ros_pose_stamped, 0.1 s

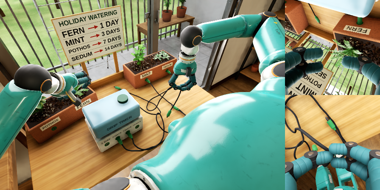R 349 -195 150, -1 1 -100, -44 -90 0, 0, tips 0 -8 130, 12 3 131, -12 4 130. L 518 184 225, 56 -40 -72, 6 89 -45, 26, tips 0 22 130, 12 -21 130, -12 -21 130. Base. Camera 6 221 616, 61 -38 -70, -55 -83 -2
right_pose: {position: {x: 0.3495, y: -0.1952, z: 0.1496}, orientation: {x: -0.974, y: 0.226, z: 0.006, w: 0.002}}
right_gripper: {position: 0.0000}
right_thumb: {thumb_x: 0.0000, thumb_y: -0.0079, thumb_z: 0.1298}
right_index: {index_x: 0.0115, index_y: 0.0033, index_z: 0.1307}
right_middle: {middle_x: -0.0115, middle_y: 0.0041, middle_z: 0.1303}
left_pose: {position: {x: 0.5181, y: 0.1838, z: 0.2249}, orientation: {x: -0.041, y: 0.927, z: -0.229, w: 0.293}}
left_gripper: {position: 0.0260}
left_thumb: {thumb_x: 0.0000, thumb_y: 0.0220, thumb_z: 0.1298}
left_index: {index_x: 0.0115, index_y: -0.0212, index_z: 0.1304}
left_middle: {middle_x: -0.0115, middle_y: -0.0209, middle_z: 0.1303}
base: {forward: 0.0000, left: 0.0000, turn_left: 0.000}

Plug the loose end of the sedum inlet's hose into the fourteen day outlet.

right_pose: {position: {x: 0.3432, y: -0.2035, z: 0.1366}, orientation: {x: -0.973, y: 0.231, z: 0.011, w: 0.003}}
right_thumb: {thumb_x: 0.0000, thumb_y: 0.0077, thumb_z: 0.1178}
right_index: {index_x: 0.0115, index_y: -0.0098, index_z: 0.1216}
right_middle: {middle_x: -0.0115, middle_y: -0.0089, middle_z: 0.1223}
left_pose: {position: {x: 0.5185, y: 0.1838, z: 0.2245}, orientation: {x: -0.041, y: 0.927, z: -0.229, w: 0.293}}
left_gripper: {position: 0.0262}
left_thumb: {thumb_x: 0.0000, thumb_y: 0.0223, thumb_z: 0.1298}
left_index: {index_x: 0.0115, index_y: -0.0213, index_z: 0.1304}
left_middle: {middle_x: -0.0115, middle_y: -0.0214, middle_z: 0.1305}
